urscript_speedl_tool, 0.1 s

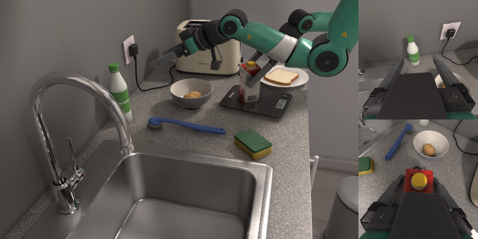R 195 478 979, -70 70 -14, -19 0 98, 80. L -77 355 890, -82 47 33, 37 0 93, 80. Base. Camera 577, -3 54 84, 100 6 0

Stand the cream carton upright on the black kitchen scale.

speedl(in_tool([0.005, -0.003, -0.097, 0.02, 0.20, 0.02]), a=5) # right
rq_move(0) # right
speedl(in_tool([0.000, 0.000, 0.000, 0.00, 0.00, 0.00]), a=5) # left
rq_move(0) # left
set_base([0.000, 0.000, 0.00])
